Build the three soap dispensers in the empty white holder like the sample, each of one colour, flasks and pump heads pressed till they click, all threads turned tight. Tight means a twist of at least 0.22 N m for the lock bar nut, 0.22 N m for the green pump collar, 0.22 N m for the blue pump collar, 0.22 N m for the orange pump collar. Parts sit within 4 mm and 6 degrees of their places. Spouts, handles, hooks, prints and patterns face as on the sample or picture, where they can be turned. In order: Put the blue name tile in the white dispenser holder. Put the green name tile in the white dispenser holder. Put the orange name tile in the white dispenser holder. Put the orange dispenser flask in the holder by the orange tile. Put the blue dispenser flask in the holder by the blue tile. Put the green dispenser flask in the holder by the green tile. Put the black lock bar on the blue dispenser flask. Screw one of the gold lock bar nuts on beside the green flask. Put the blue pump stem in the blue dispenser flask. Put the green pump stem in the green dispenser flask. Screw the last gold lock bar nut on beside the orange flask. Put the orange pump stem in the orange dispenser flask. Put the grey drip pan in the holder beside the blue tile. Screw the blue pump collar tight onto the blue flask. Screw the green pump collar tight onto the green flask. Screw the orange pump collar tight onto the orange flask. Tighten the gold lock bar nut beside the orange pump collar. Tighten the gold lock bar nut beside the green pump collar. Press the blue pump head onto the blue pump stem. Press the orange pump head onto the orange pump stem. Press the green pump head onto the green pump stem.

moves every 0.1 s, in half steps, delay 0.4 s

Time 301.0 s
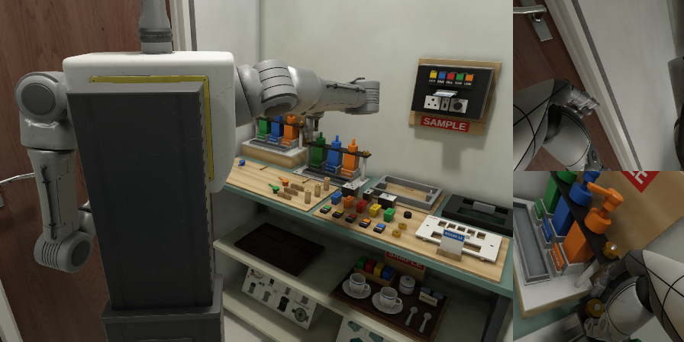C522 R558615623500600500501500600030t515528634i525574636m507574635r489544571e578548512 L367541471468410470594465506104t509510633i525388635m506387635r489387631e377629434

R497498496500502500500t500499500i500498499m500499499
R497498496500510500500t502520494i499488497m500490496r500500498
R497496496500534500500t504537483i497478493m499480491r500500497
R496496498500558500500t506545476i496474489m499475488r500500497
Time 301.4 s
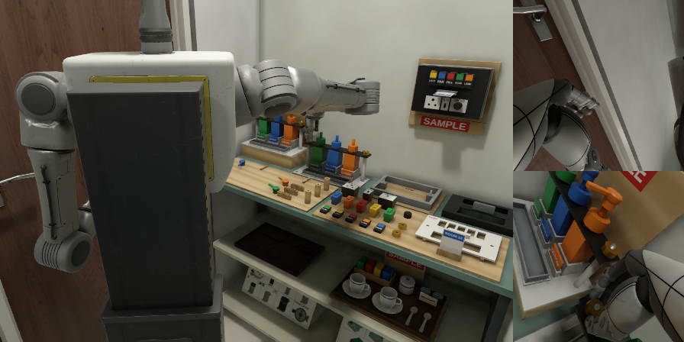C522 R558615623500600501501499600023t515531634i526570636m506570636r489544571e578548512 L367541471468410470594465506104t509510633i525388635m506387635r489387631e377629434

R498496499500572500500t505541479i495476490m498477489r500500497
R496496498500574500500t505539481i495478491m497478490r500500497e464518533
R496496498498574499500t504534485i496481493m495481492r500500497
R498496499499570497500t502524491i499486495m501488495
